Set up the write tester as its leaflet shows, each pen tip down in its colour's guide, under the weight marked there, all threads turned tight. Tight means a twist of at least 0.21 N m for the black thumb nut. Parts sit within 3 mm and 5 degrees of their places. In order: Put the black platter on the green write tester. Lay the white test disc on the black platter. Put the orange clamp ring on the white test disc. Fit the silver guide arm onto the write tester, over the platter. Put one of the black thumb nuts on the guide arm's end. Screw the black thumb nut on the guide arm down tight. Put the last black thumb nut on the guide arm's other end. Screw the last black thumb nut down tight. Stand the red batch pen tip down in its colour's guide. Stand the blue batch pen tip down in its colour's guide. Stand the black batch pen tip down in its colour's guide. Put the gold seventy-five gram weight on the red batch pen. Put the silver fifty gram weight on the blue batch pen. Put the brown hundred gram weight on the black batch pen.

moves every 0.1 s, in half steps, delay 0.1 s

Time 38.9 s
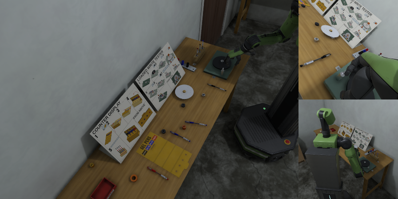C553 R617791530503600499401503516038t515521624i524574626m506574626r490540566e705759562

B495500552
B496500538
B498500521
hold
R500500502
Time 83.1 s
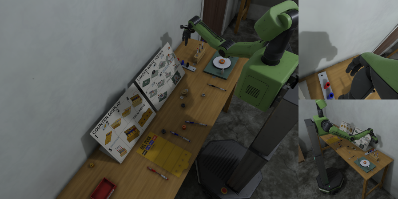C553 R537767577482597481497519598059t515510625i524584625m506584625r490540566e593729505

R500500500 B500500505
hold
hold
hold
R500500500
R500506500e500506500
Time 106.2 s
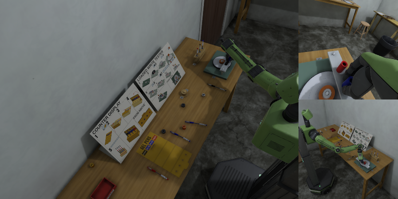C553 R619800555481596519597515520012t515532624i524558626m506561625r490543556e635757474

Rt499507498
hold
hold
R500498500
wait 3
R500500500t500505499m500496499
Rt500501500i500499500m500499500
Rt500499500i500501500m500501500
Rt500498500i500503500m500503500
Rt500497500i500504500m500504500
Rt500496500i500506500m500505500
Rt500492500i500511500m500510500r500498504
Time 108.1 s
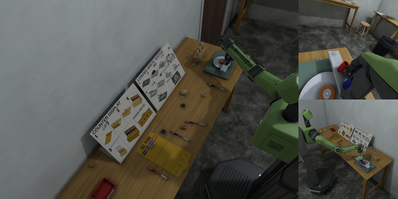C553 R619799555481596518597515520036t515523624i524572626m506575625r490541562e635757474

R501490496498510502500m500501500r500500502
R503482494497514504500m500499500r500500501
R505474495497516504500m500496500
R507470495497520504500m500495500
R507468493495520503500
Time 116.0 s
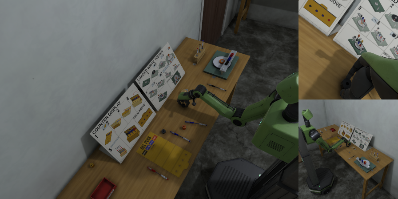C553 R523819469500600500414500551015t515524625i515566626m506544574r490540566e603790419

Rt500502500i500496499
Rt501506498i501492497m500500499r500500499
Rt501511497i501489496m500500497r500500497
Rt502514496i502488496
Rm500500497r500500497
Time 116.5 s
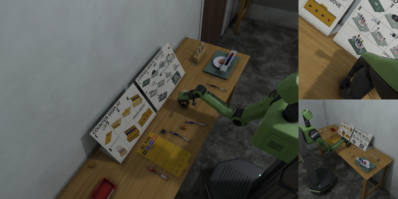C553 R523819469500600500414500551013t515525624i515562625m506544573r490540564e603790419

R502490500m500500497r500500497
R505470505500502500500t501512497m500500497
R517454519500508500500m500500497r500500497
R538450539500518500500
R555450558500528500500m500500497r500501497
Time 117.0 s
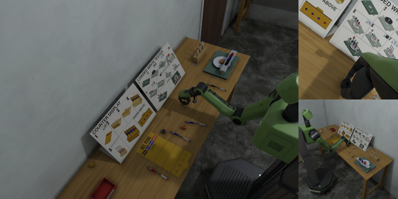C553 R525814470500600500415500553013t515525624i515563626m506544569r490540560e603789421

R564448565500534500500
R566448567500536500500m500500497r500501498
R566450566500536500500
R566452566500538498500m500501497r500501499
R564454565498538498500
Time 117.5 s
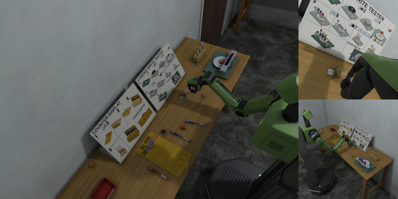C553 R542799487499600500436500577013t515525624i515563625m507544564r490542557e611788433

R561454563500538498500
R561454561500536500500
R558458556500534500500
R552462551500532500500
R542470541500526500500
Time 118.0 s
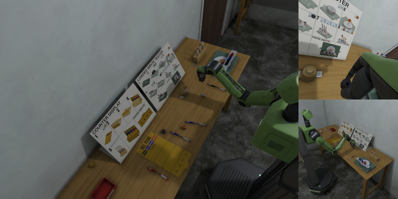C553 R558788503500600500465500594013t515525624i515563625m507545563r490542557e618782448

R532478529500520498500
R519486519500512498500
hold
hold
hold
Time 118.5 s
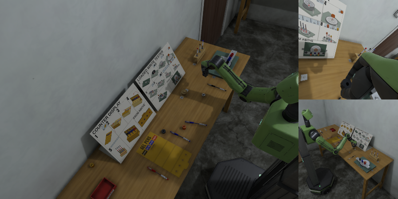C553 R564784508500600500477500597013t515525624i515563625m507545563r490542557e621778454

hold
B500500499
B501500491
B503500477
R502500500 B505500459
B506500445
R502500500 B507500435
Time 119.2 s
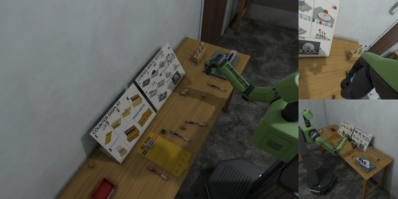C553 R572783512500600500483500598013t515525624i515563625m507545563r490542557e626778455

B508499429
Rt502513498r500501499 B509499427
R500500500 B508499431
B507500440
B505500451
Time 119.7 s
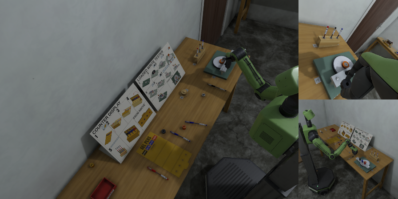C553 R610784524500600500508500600013t516525625i515563625m507545563r490543556e648778455

B504500466
R498500500 B502500482
R496500499 B507500499
B519500511
B535501520
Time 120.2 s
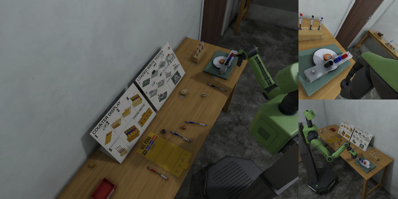C553 R627784527500600500518500598013t516525625i515563626m507545563r490543556e657778454

B547501526
B553501529
B552501528
B545501525
R501496496 B530501516
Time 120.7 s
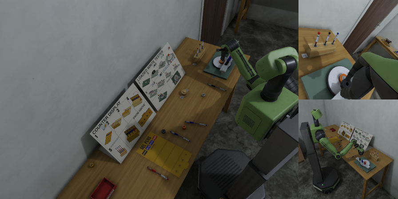C553 R599784546500600500509500600013t516526625i515563626m507545563r490543556e636778476

B513500507
hold
hold
hold
R495502503500500500500
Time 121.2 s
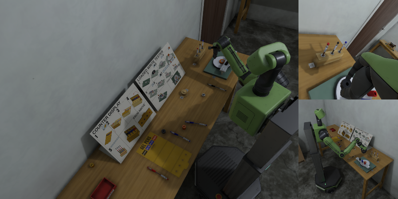C553 R590783551500600500506500600013t516526625i515563626m507545563r490543556e628778483

hold
hold
hold
R513502508500506500500
R527506519500514500500
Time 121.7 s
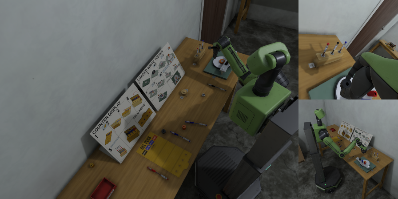C553 R590783552500600500506500600013t516526625i515563626m507545563r490543556e628778483

R546510528500522500500
R557512534500528500500
R566514541500532500500
R572514546500534500500
R577516547500534500500
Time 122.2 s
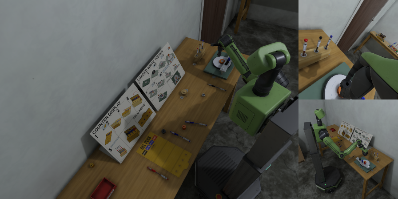C553 R601786559500600500526500596013t516526625i515563626m507545563r490543556e635775486

R581516548500534500500
R585516550500534500500
R585516552500532500500
R577516547500528498500
R569512540500522498500
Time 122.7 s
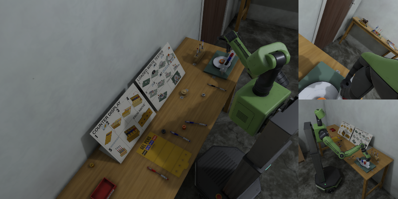C553 R622791572500600499554501584013t516526625i515563626m507545563r490543556e643769491

R552508529500514498500
R537506520502510500500
R518504511
hold
hold
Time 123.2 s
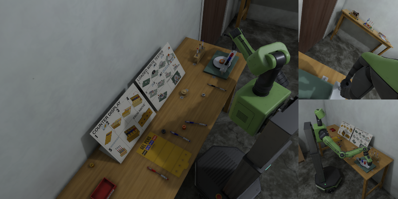C553 R634793579500600499565501576013t516526625i515563626m507545563r490543556e645764494

hold
hold
hold
R500500498
hold
R500500498500500500500
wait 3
R500504500
R500508500
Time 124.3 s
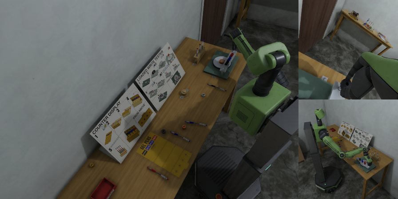C553 R634793579500600500565500576013t516526625i515563626m507545563r490543556e645764493

R500512498
R500512498
R500512500
R500510500500498500500
R500512500
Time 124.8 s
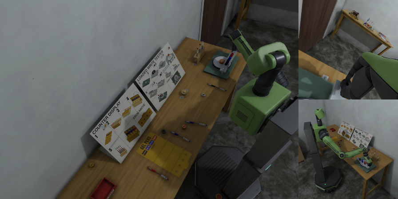C553 R635796579500600500565500576013t516526625i515563626m507545563r490543556e646765493

R500512500
R500510500t501513496i501489497
hold
hold
hold
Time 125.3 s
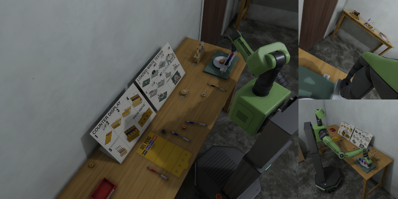C553 R634798579500600500564500577013t516526624i515563626m507545563r490543556e645766492

Rt501511498m500500501
Rt500500499i500500499m500500502r500500502
Rt500495500i500505500r500499502
Rt496496500i504504500m500500503r500499503
Rt490499500i510501500
Rt485504500i514496500m500500502r500500502
Rt486507500i513493500m500500502
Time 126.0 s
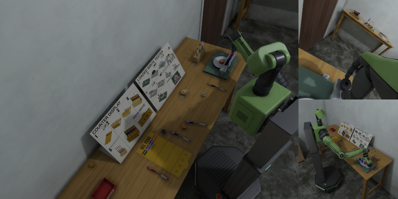C553 R635798579500600499564500577019t510522624i522566625m507545566r490542559e646766492

Rt493509500i506492500r500500501
Rt502511500i498490499r500500501
Rt509513499i493487497m500500501
Rt511508500i493490497
Rt511507499
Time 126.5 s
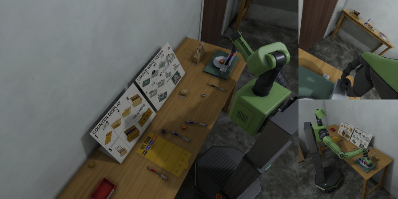C553 R635798579500600499564500577004t501532624i530557626m507545568r490542560e646766492

Rt511507499i494491496r500499501
Rt511508498i494491496
Rt511509498i493491496m500500501
Rt512510497
Rt512511497i494490496
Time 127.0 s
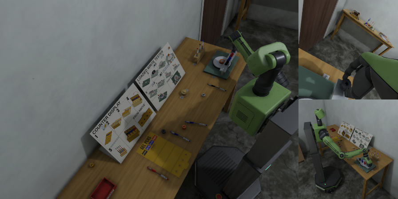C553 R635798579500600500564500577010t506528625i524560626m507545569r490541561e646766492

Rt512512497i495489496
Ri496488496
Rt505500499i496501499
Rt503498499i498503499
Rt502496500i499505500
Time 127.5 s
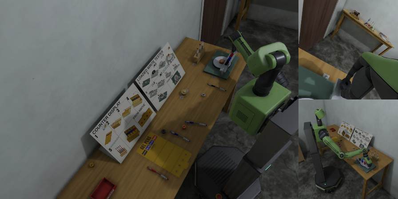C553 R635798579500600500564500577015t514524625i516563626m507545569r490541561e646766492

Rt499497500i501504500
Rt493499500i507502500
Rt487503500i513497500
Rt485507500i515494500
Rt490508500i509492500
